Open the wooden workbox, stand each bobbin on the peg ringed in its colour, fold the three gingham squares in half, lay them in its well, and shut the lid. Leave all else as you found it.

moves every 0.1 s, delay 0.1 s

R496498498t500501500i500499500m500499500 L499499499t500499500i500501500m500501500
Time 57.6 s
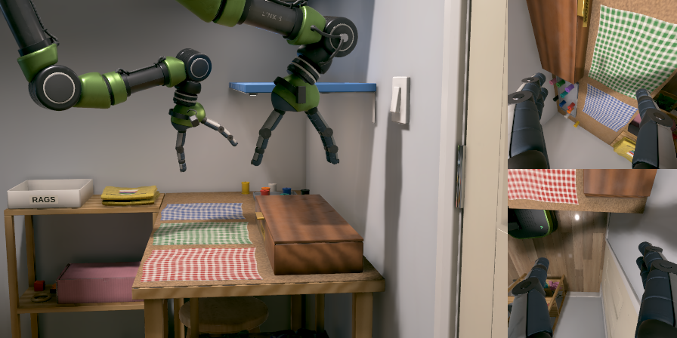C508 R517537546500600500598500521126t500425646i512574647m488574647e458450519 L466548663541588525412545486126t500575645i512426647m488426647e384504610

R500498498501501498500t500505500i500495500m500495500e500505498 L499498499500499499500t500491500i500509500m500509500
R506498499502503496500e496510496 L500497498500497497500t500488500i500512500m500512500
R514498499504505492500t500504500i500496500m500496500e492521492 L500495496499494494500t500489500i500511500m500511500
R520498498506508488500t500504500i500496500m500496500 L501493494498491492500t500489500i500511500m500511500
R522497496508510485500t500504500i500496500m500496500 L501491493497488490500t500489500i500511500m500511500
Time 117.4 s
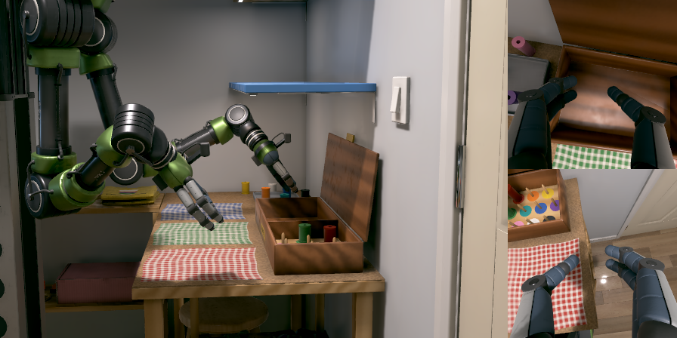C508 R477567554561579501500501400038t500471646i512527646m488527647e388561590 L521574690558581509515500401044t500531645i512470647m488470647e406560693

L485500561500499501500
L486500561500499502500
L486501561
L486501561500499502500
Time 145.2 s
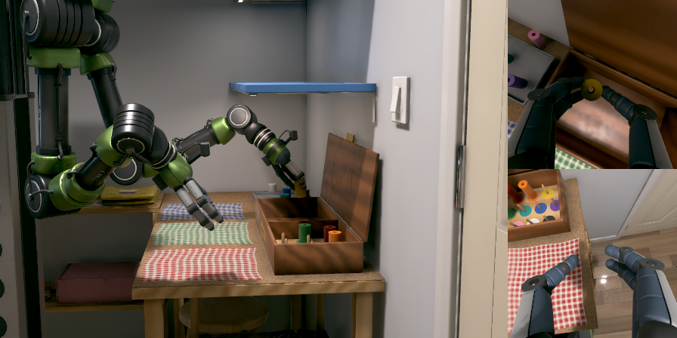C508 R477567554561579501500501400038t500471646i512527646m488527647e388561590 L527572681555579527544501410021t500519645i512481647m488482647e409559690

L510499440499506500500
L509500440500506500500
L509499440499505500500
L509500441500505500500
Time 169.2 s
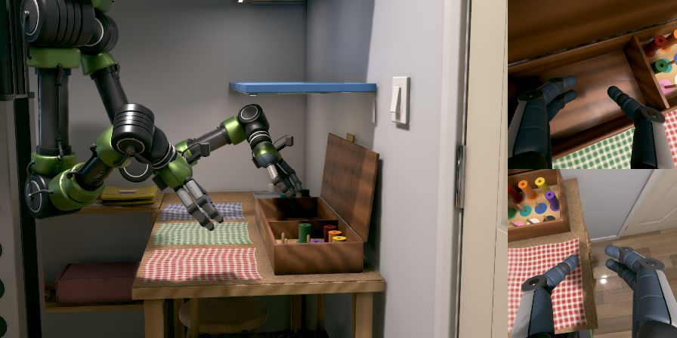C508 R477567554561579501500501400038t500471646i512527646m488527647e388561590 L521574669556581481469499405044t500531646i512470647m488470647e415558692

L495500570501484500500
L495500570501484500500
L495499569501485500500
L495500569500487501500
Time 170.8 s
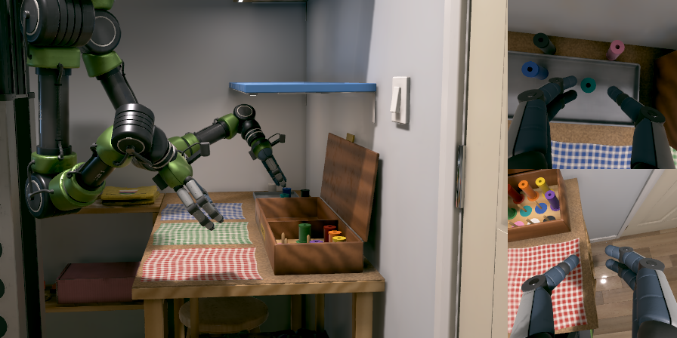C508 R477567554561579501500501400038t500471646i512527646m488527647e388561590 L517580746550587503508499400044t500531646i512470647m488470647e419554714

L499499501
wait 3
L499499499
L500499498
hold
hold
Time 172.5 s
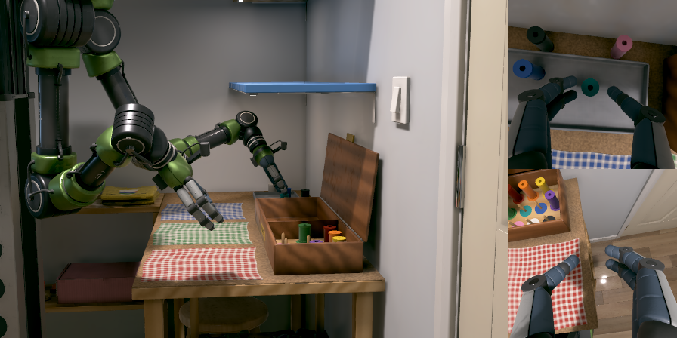C508 R477567554561579501500501400038t500471646i512527646m488527647e388561590 L518587747549587504508500400044t500531646i512470647m488470647e419554714

L502517499
L501511499
hold
hold
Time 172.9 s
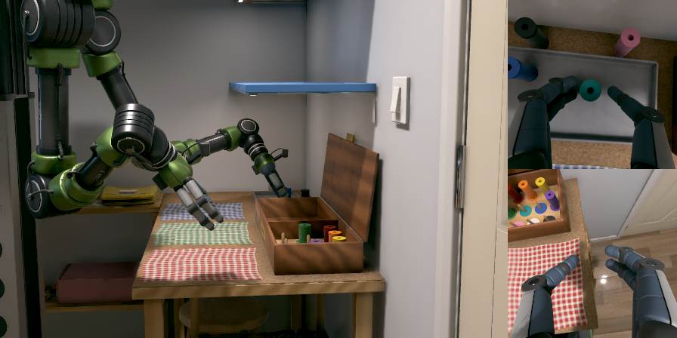C508 R477567554561579501500501400038t500471646i512527646m488527647e388561590 L519592747550586504508500400044t500531646i512470647m488470647e419554714

hold
hold
Lt500495500i500505500m500504500
Lt500494500m500505500
Lt500494500i500506500m500505500
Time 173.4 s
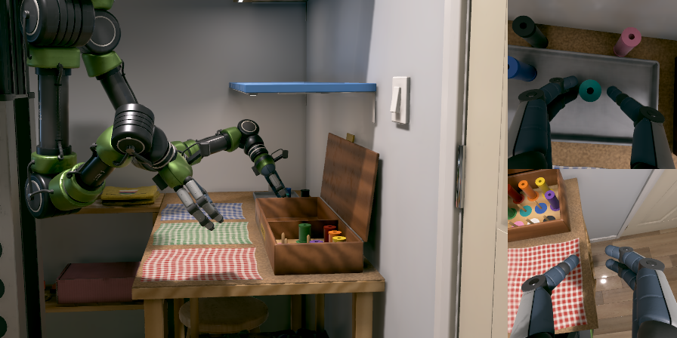C508 R477567554561579501500501400038t500471646i512527646m488527647e388561590 L519593747550586504508500400037t500528646i512473647m488473647e419554714

Lt500494500i500506500m500505500
Lt500494500i500506500m500505500
Lt500494500i500506500m500505500
Lt500494500i500506500m500505500
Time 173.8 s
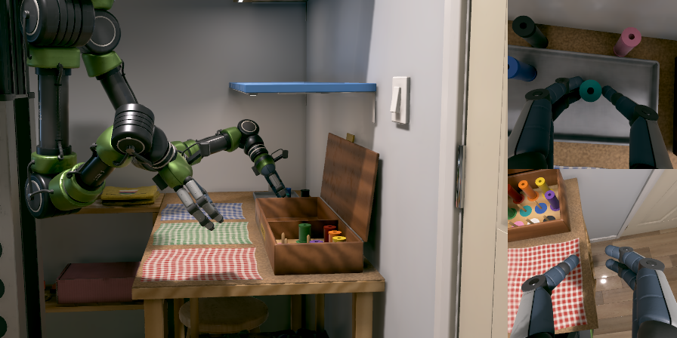C508 R477567554561579501500501400038t500471646i512527646m488527647e388561590 L519593747550586504508500400026t500521646i512479647m488478647e419554714

Lt500499500i500501500m500505500
Lt500495498i500503499m500503499
Lt500491496i500506497m500505498
Lt500487495i500509497m500507497
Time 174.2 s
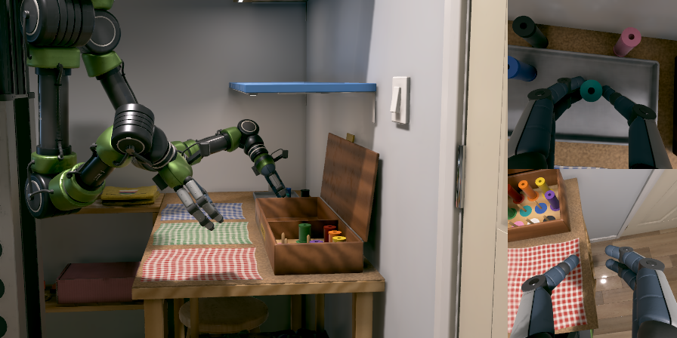C508 R477567554561579501500501400038t500471646i512527646m488527647e388561590 L519593747550586504508500400023t500520646i512480647m488479647e419554714

Lt500489496i500509497m500508497
Li500510497m500509497
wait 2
L499487500
L498474499
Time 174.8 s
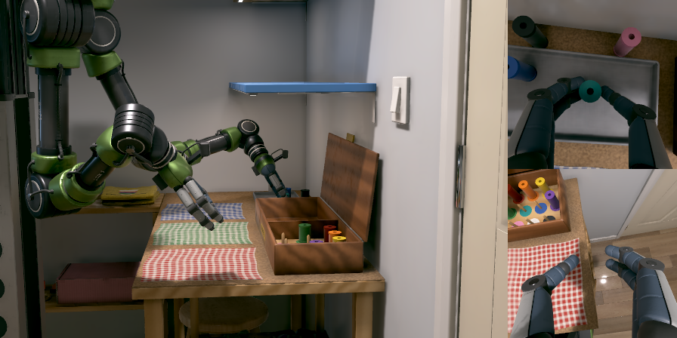C508 R477567554561579501500501400038t500471646i512527646m488527647e388561590 L519593747550586504508500400021t500518645i512480647m488479646e419554714

L497460498500499499500
L497454493500499498500
L497456476501498495500
L498463456501498493500
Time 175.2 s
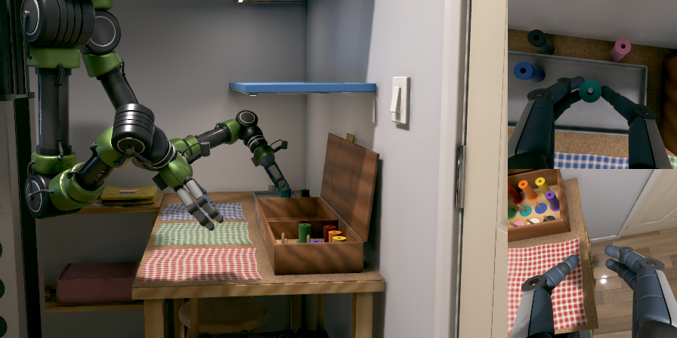C508 R477567554561579501500501400038t500471646i512527646m488527647e388561590 L519582746551586505509500400021t500518645i512480647m488479646e419554713

L498474438501498491500
L499482428501498491500
L500489426501498493500
L501494428
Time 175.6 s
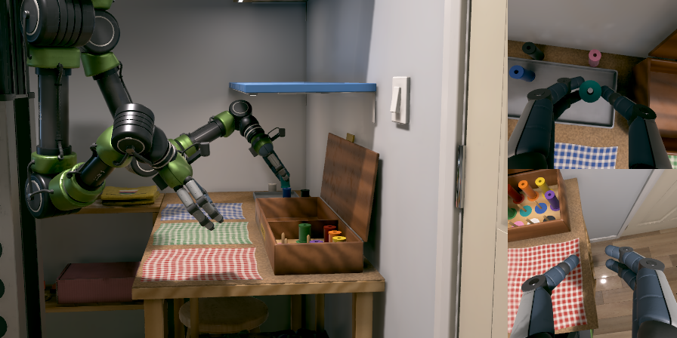C508 R477567554561579501500501400038t500471646i512527646m488527647e388561590 L519573728558581507512500401021t500518645i512480647m488479646e411558704

L502496430500499498500
L502498431500499499500
L502498431499499499500
L502499431499499499500
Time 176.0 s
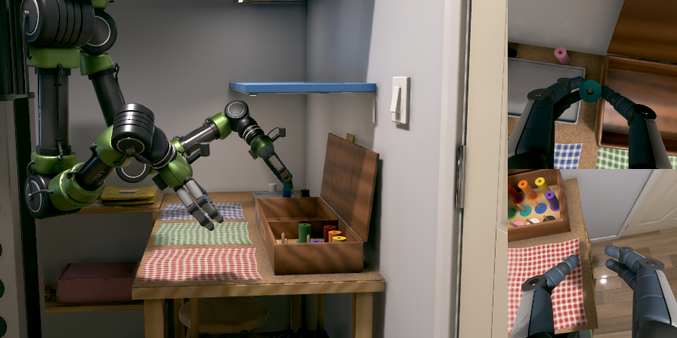C508 R477567554561579501500501400038t500471646i512527646m488527647e388561590 L520572709560580509513501401021t500518645i512480647m488479646e408560698

L502499431499499499500
L502499430500499499500
L502499430500499499500
L502499430500499499500
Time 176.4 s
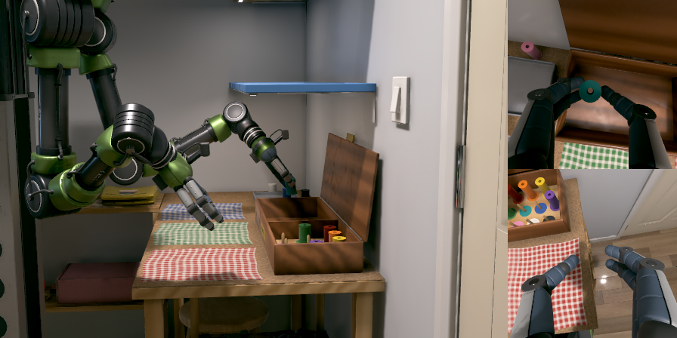C508 R477567554561579501500501400038t500471646i512527646m488527647e388561590 L521572688560579509515500401021t500518645i512480647m488479646e405560693

L503499430
L503499430499499499500
L503499430499499500500
L503499431500499500500
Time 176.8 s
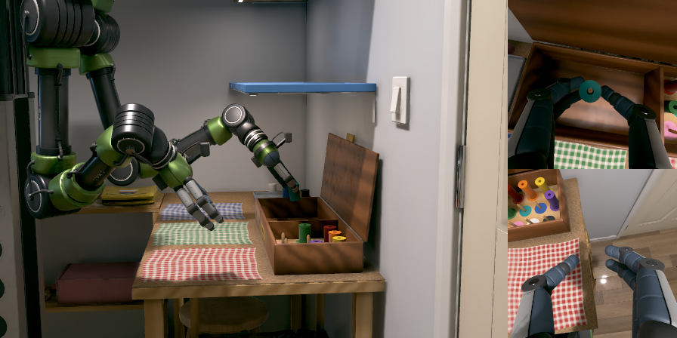C508 R477567554561579501500501400038t500471646i512527646m488527647e388561590 L523572666560579510516501401021t500518645i512480647m488479646e407560689

L503500431500499500500
L504500431500499500500
L504500431499499500500
L504500431
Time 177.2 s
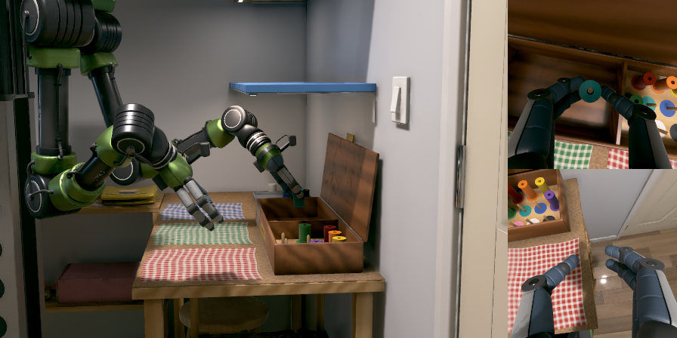C508 R477567554561579501500501400038t500471646i512527646m488527647e388561590 L524572645560579512518501402021t500518645i512480647m488479646e411558683

L503500431499499501500
L503500433
L503500441
L502501453499500501500
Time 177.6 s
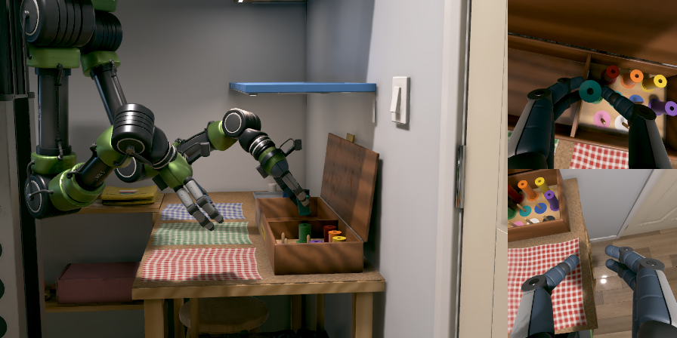C508 R477567554561579501500501400038t500471646i512527646m488527647e388561590 L526573624559580512519501402021t500518645i512480647m488479646e418555674

L502504467499500504500
L502508479498500507500
L502511489498500509500
L502510495498500509500
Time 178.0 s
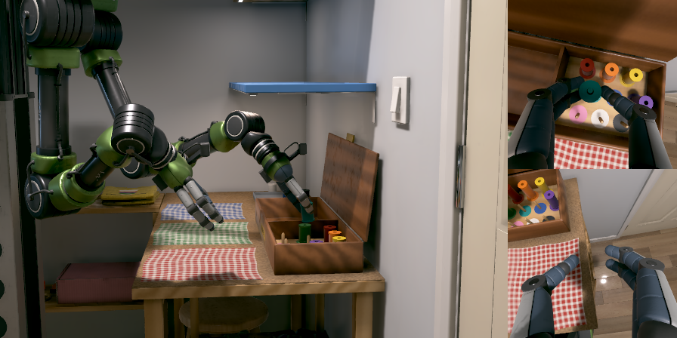C508 R477567554561579501500501400038t500471646i512527646m488527647e388561590 L527574611557582512519501402021t500518645i512480647m488479646e423552668

L501507499498500507500
L500503500
hold
hold
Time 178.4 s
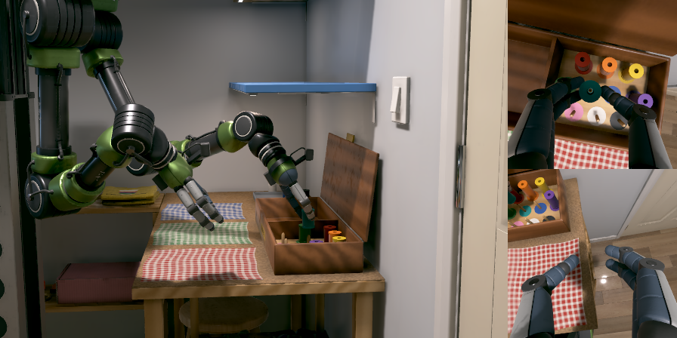C508 R477567554561579501500501400038t500471646i512527646m488527647e388561590 L528577609550586510519500402021t500518645i512480647m488479646e426550667

hold
hold
hold
L499499502
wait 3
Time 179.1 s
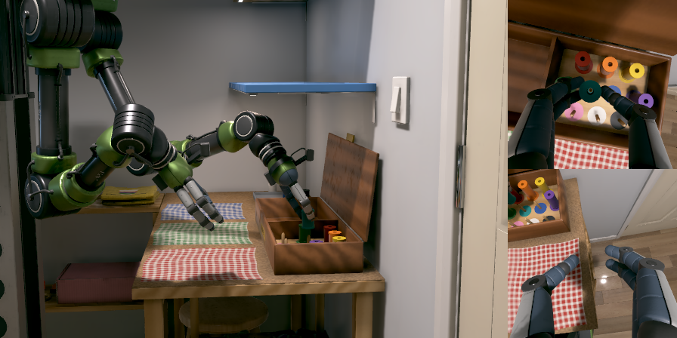C508 R477567554561579501500501400038t500471646i512527646m488527647e388561590 L527577609549587510519500402021t500518645i512480647m488479646e426550667

L499500501
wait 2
L499500500
L499502500t500491498m500510497
L499504499
L499506500
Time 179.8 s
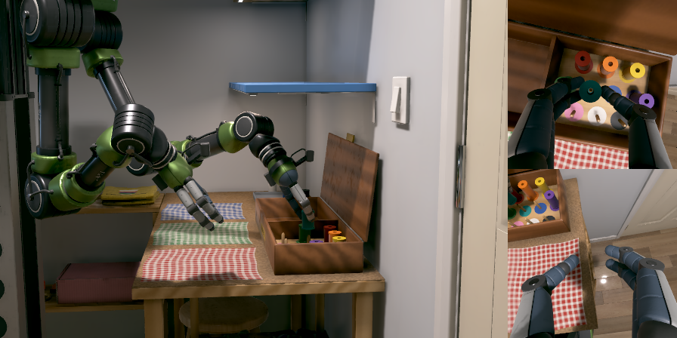C508 R477567554561579501500501400038t500471646i512527646m488527647e388561590 L527578609549587510519500402021t500519646i512481647m488480646e426550667

L499507500
L499508501
L499508501
L499507501
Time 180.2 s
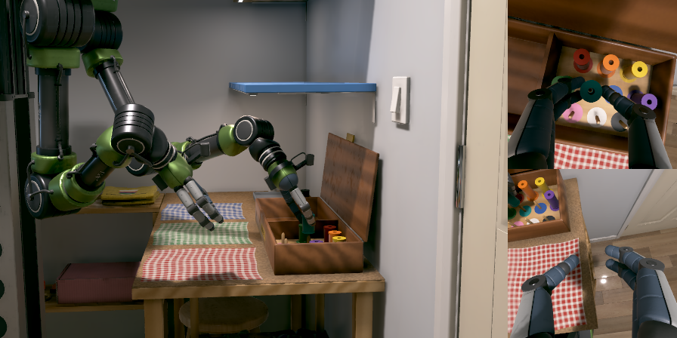C508 R477567554561579501500501400038t500471646i512527646m488527647e388561590 L527580609549587510519500402021t500519646i512481647m488480646e426550667

L499507501
L499507501
L499507501
L499507501
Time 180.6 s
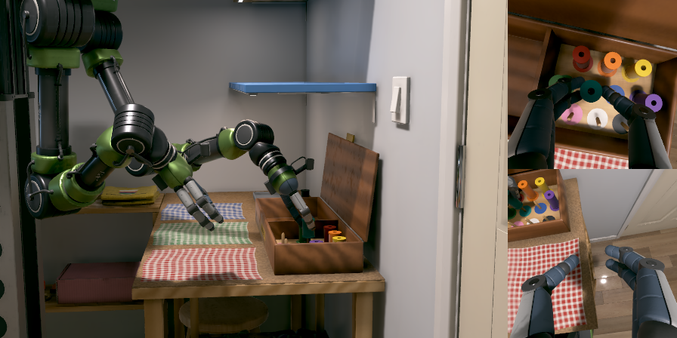C508 R477567554561579501500501400038t500471646i512527646m488527647e388561590 L527583609549587510519500402021t500519646i512481647m488480646e425550667

L499507501t500489496m500508497
L499507501
L499506501
hold
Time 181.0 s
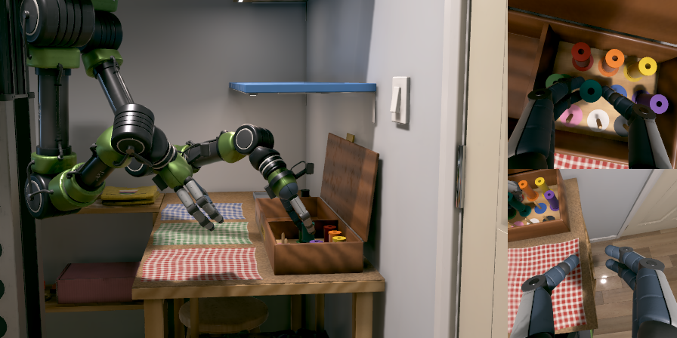C508 R477567554561579501500501400038t500471646i512527646m488527647e388561590 L527585609549587510519500402021t500519646i512481647m488480646e425551667

hold
hold
hold
Lt500492497i500507498m500507498
Lt500497499i500503499m500503499
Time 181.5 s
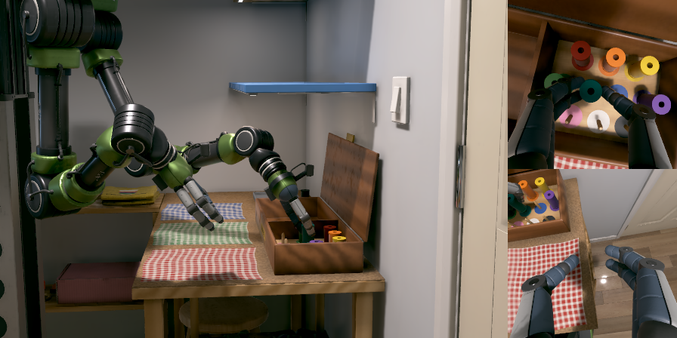C508 R477567554561579501500501400038t500471646i512527646m488527647e388561590 L527586609549587510519500402021t500519646i512481647m488480646e425551668

Lt500501500i500499500m500499500
Lt500502500i500498500m500498500
Lt500503500i500497500m500497500
Lt500504500i500496500m500496500
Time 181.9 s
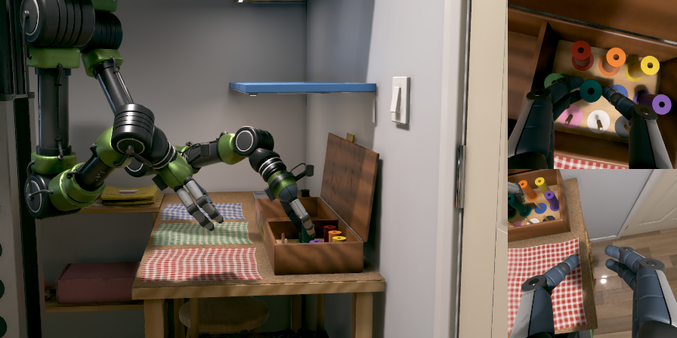C508 R477567554561579501500501400038t500471646i512527646m488527647e388561590 L527586609549587510519500402026t500522646i512479647m488478646e425551668

Lt500505500i500496500m500496500
Lm500499500
Lt500502500
hold
hold
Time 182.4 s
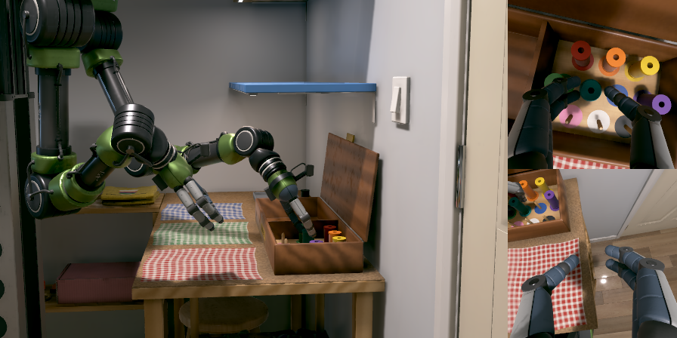C508 R477567554561579501500501400038t500471646i512527646m488527647e388561590 L527586609549587510519500402034t500526646i512475647m488475646e425551668

hold
L497488500t500505500i500495500m500495501
L496478501m500495501
L495471505501501499500m500495500
L494471514501501497500
L493477533501501495500
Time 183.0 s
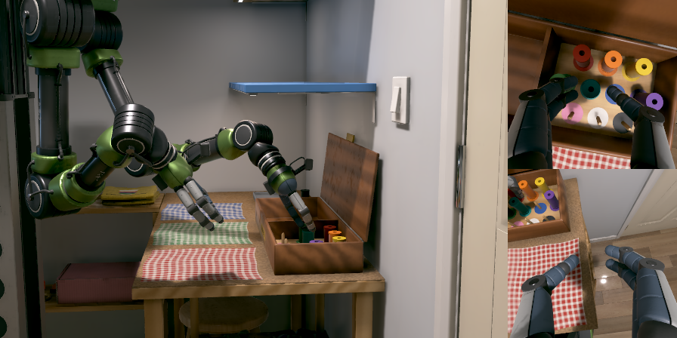C508 R477567554561579501500501400038t500471646i512527646m488527647e388561590 L527580610550586510519500402043t500531646i512470647m488471647e424551668

L493483552501502493500
L492489565501502493500
L493493571501502494500
L493496569501501496500
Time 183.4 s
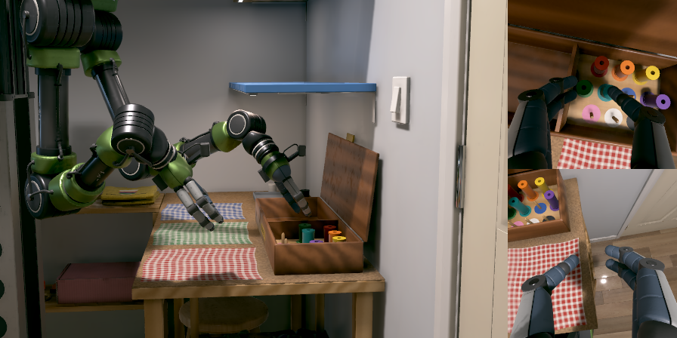C508 R477567554561579501500501400038t500471646i512527646m488527647e388561590 L525575622555583510517500401044t500531646i512470647m488470647e419554674

L494498567501501498500
L496499564
L497500564500501499500
L497499564
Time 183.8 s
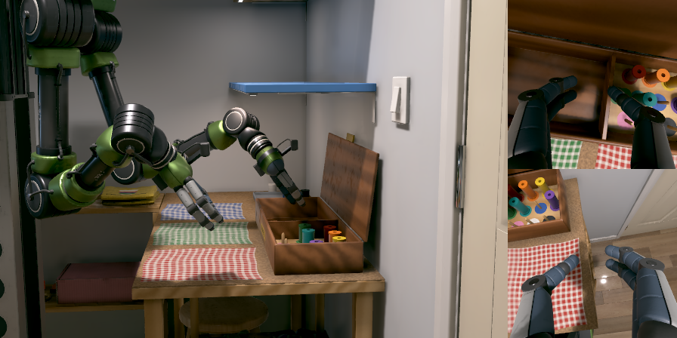C508 R477567554561579501500501400038t500471646i512527646m488527647e388561590 L523574645558581509516500401044t500531646i512470647m488470647e411559684

L498499564500501500500
L498499564501501500500
L499499563501501500500
L499499563500501500500
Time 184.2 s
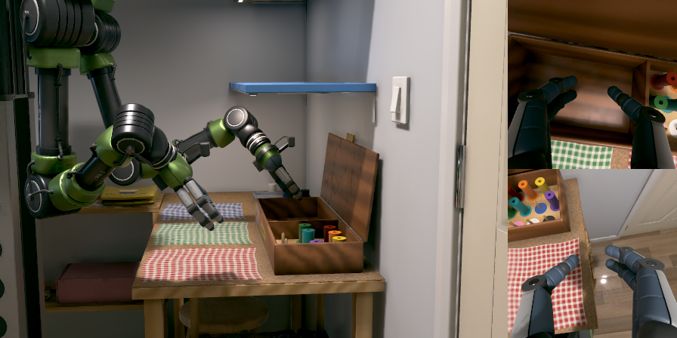C508 R477567554561579501500501400038t500471646i512527646m488527647e388561590 L523574665558581508514500401044t500531646i512470647m488470647e408560689

L498499563500501500500
L498499564500501500500
L498499564
L499499563501501500500
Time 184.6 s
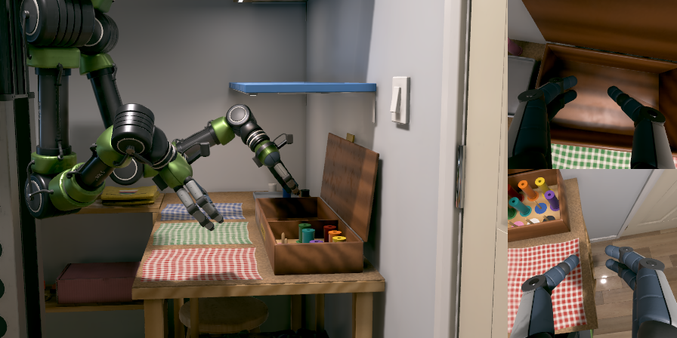C508 R477567554561579501500501400038t500471646i512527646m488527647e388561590 L523574684558581507513500401044t500531646i512470647m488470647e407560694

L499499563500501500500
L499499563500501501500
L498500563500501502500
L498500563
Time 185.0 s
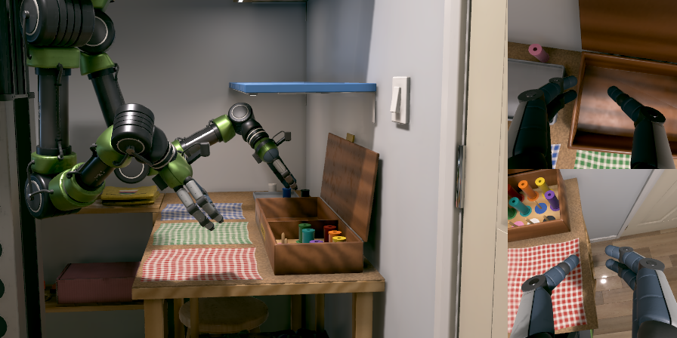C508 R477567554561579501500501400038t500471646i512527646m488527647e388561590 L522574703558581507512500401044t500531646i512470647m488470647e410559698

L498501563500501502500
L498501563500501502500
L498502563500501503500
L498503563
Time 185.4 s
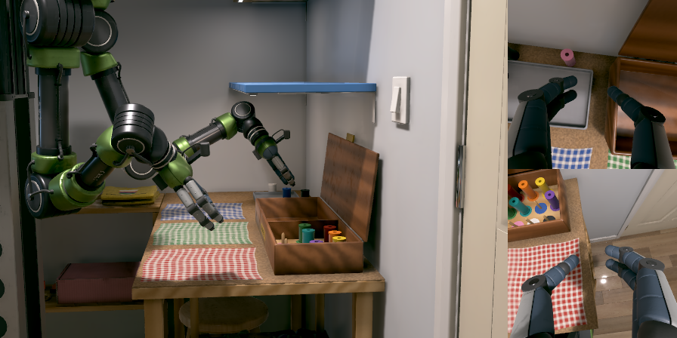C508 R477567554561579501500501400038t500471646i512527646m488527647e388561590 L522575720556582506510500401044t500531646i512470647m488470647e414558703

L498503563500500503500
L497504563500500503500
L497504563
L498504563500501503500
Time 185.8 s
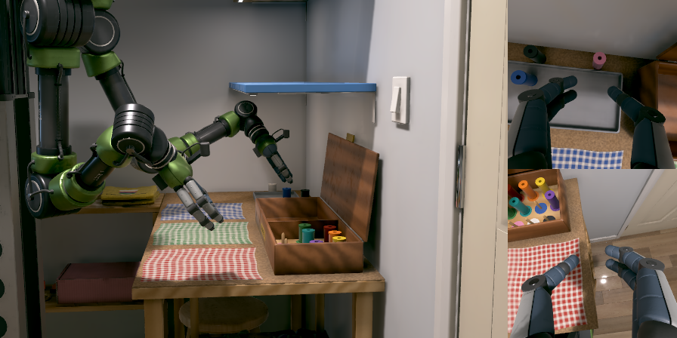C508 R477567554561579501500501400038t500471646i512527646m488527647e388561590 L522576740554584505510500400044t500531646i512470647m488470647e419554712

L498505563
L498505563501501503500
L497505561
L497504553500500502500
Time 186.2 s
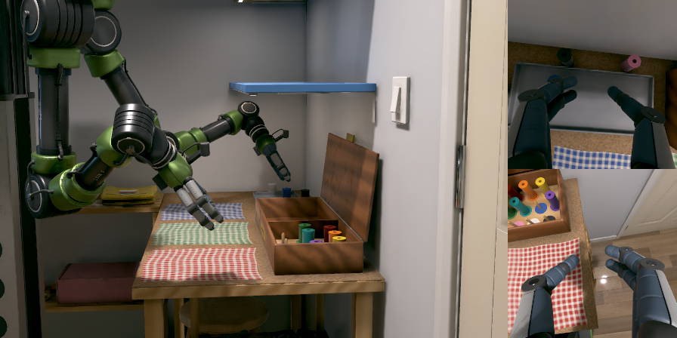C508 R477567554561579501500501400038t500471646i512527646m488527647e388561590 L521578759552586504509500400044t500531646i512470647m488470647e425549722

L498503542500500502500
L498501526
hold
L499499504
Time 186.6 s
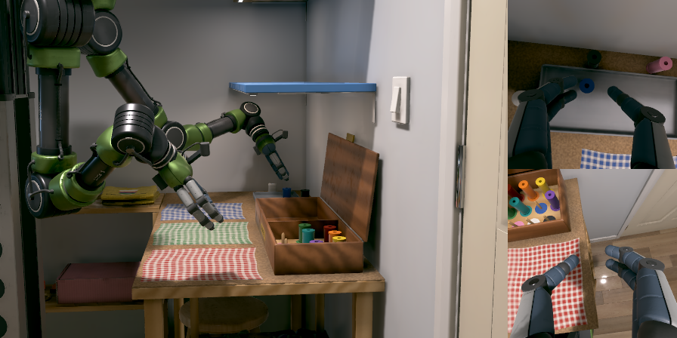C508 R477567554561579501500501400038t500471646i512527646m488527647e388561590 L520579775550587504508500400044t500531646i512470647m488470647e429542732

hold
hold
hold
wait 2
L499499498
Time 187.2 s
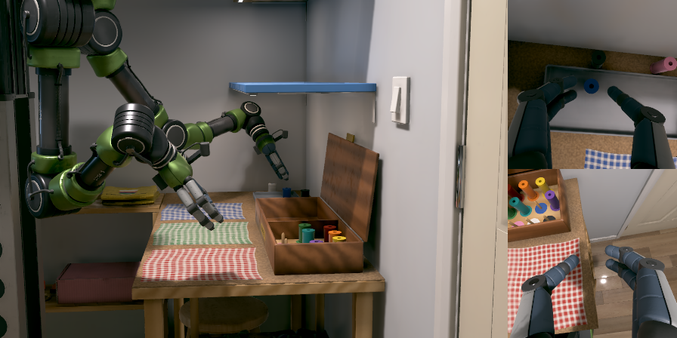C508 R477567554561579501500501400038t500471646i512527646m488527647e388561590 L520579775549587504508500400044t500531646i512470647m488470647e429542732

hold
hold
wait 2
L500503499
L501508499
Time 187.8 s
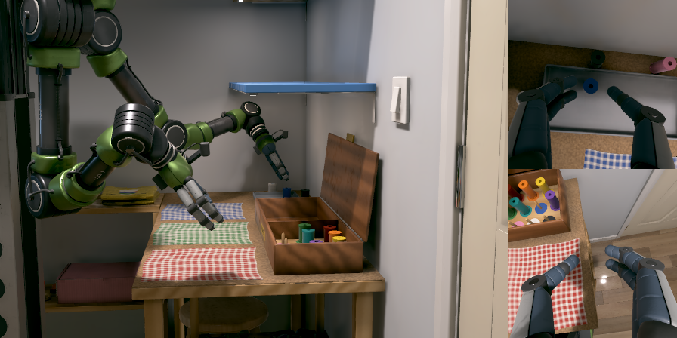C508 R477567554561579501500501400038t500471646i512527646m488527647e388561590 L520580775549587504508500400044t500531646i512470647m488470647e429542732

L502515499
L503520499
L503524499
L503525499500500499500
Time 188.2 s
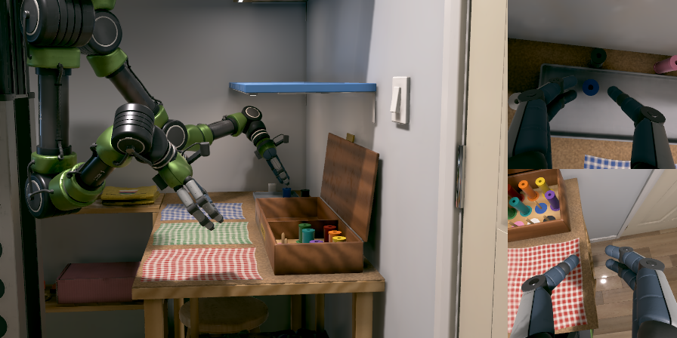C508 R477567554561579501500501400038t500471646i512527646m488527647e388561590 L521585775549587504508500400044t500531646i512470647m488470647e429542731

L503523499
L502518499
L501511499
hold
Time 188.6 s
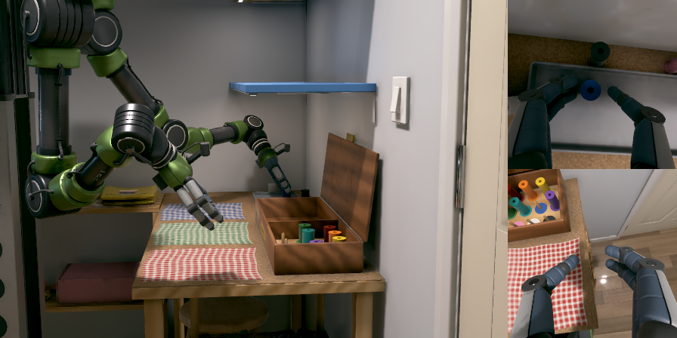C508 R477567554561579501500501400038t500471646i512527646m488527647e388561590 L522591775550586504508500400044t500531646i512470647m488470647e429542731

hold
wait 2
Lt500494500i500506500m500505500
hold
Lt500494500m500505500
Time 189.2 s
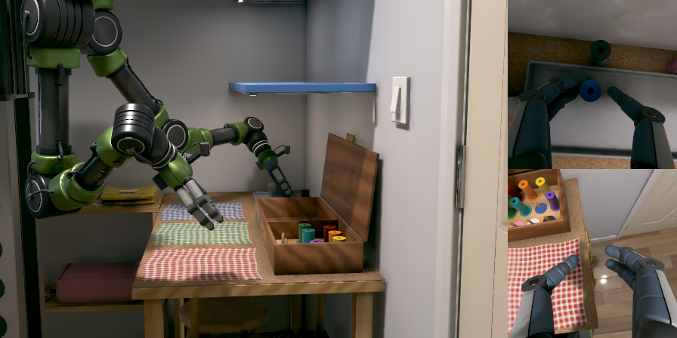C508 R477567554561579501500501400038t500471646i512527646m488527647e388561590 L523592775550586504508500400039t500529646i512472647m488472647e429542731

Lt500494500i500506500m500505500
Lt500494500i500506500m500505500
Lt500494500i500506500m500505500
Lt500494500i500506500m500505500
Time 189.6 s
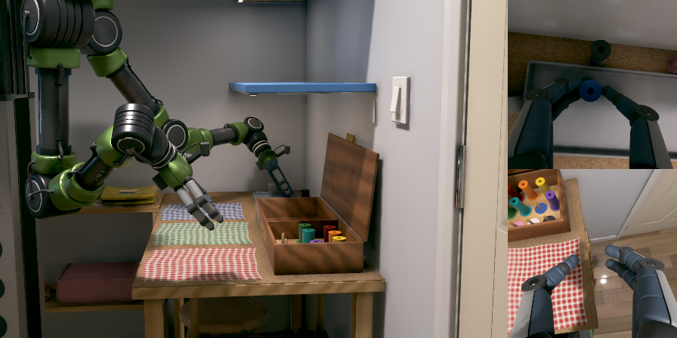C508 R477567554561579501500501400038t500471646i512527646m488527647e388561590 L523592775550586504508500400027t500522646i512478647m488477647e429542731

Lt500499500i500501500m500505500
Lt500495498i500504499m500503499
Lt500491496i500507497m500505498
Lt500487495i500509497m500508497
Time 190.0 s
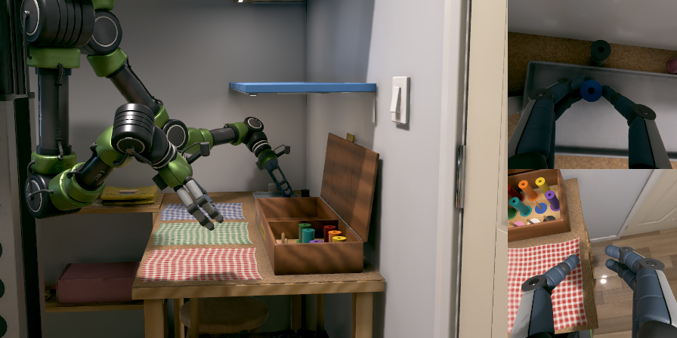C508 R477567554561579501500501400038t500471646i512527646m488527647e388561590 L523592775550586504508500400022t500520646i512481647m488479647e429542731

Li500509497
Lm500509497
Li500509497
hold
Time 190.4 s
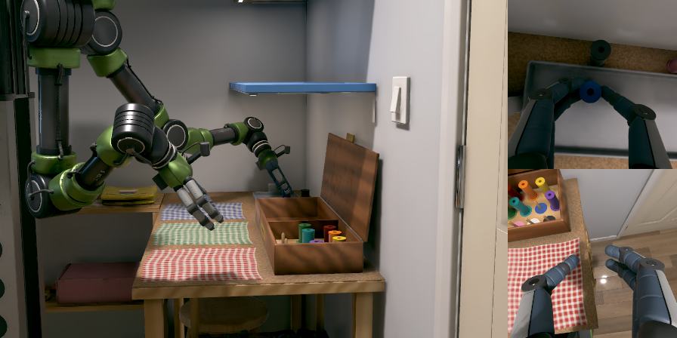C508 R477567554561579501500501400038t500471646i512527646m488527647e388561590 L523592775550586504508500400020t500518645i512482647m488479647e429542731

hold
L499488499
L498476499
L498463499
L497458497500500499500
L496462488500501498500
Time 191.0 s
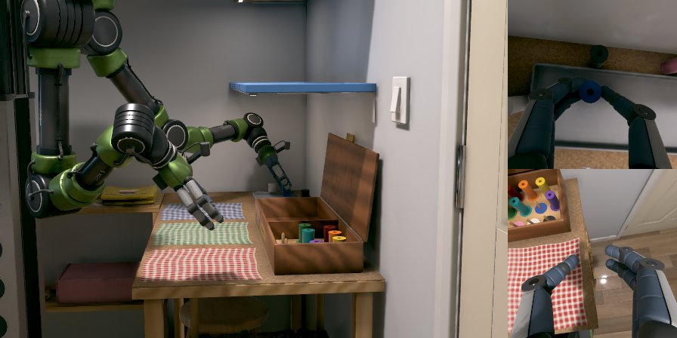C508 R477567554561579501500501400038t500471646i512527646m488527647e388561590 L522587775550586504508500400020t500518645i512482647m488479647e429542731

L496469476500502496500
L496477459500503495500
L496482445500503494500
L496486433501503494500
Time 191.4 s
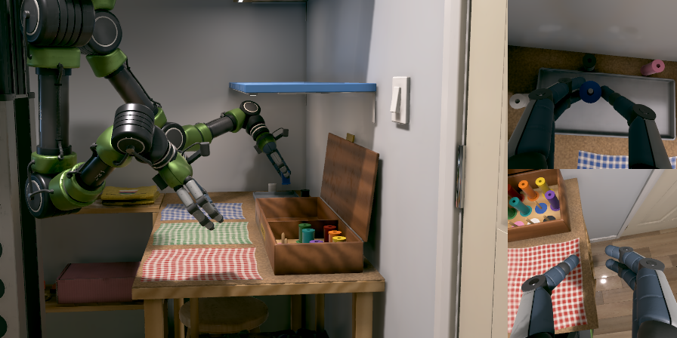C508 R477567554561579500500501400038t500471646i512527646m488527647e388561590 L522577769553585504507500400020t500518645i512482647m488479647e427545728

L497489426500503494500
L497492426500504495500
L498495429500505496500
L498497434500507497500
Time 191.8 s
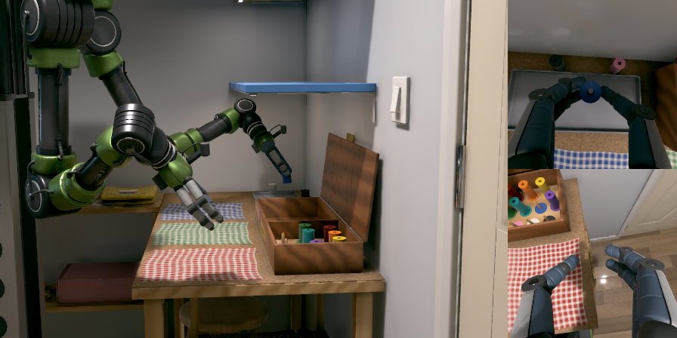C508 R477567554561579500500501400038t500471646i512527646m488527647e388561590 L521573748558581503504500400020t500518645i512482647m488479647e421552716

L499498437500509498500
L499498438499510499500
L499498439499511499500
L500498439499511499500
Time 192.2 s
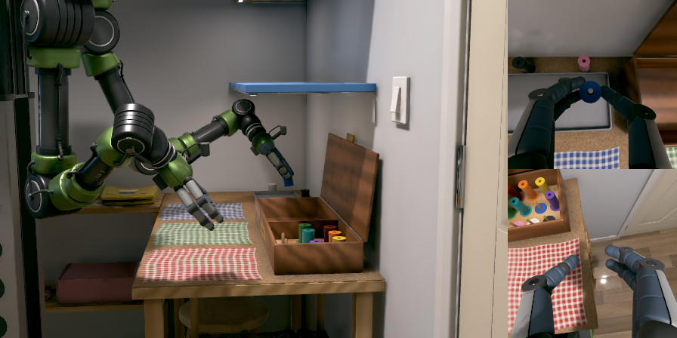C508 R477567554561579501500501400038t500471646i512527646m488527647e388561590 L521573728560580498496501400020t500518645i512482647m488479647e417556708

L500499439500511499500
L500499439500511499500t500490497m500510497
L500498439500511500500
L500498439499511500500
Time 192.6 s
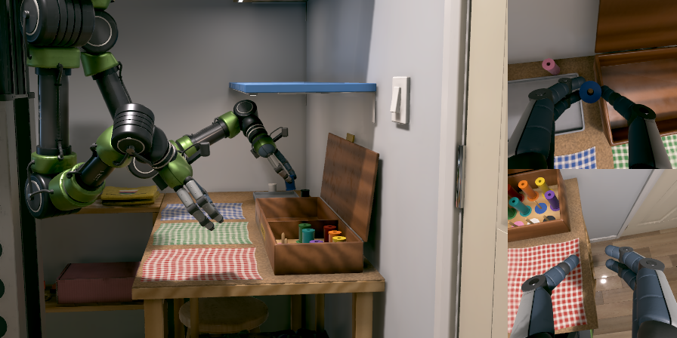C508 R477567554561579501500501400038t500471646i512527646m488527647e388561590 L522572707560579490483501401020t500518645i512482647m488479647e415557702

L500499439499511500500
L501499439499511499500
L501499439499511499500
L502499439500511499500
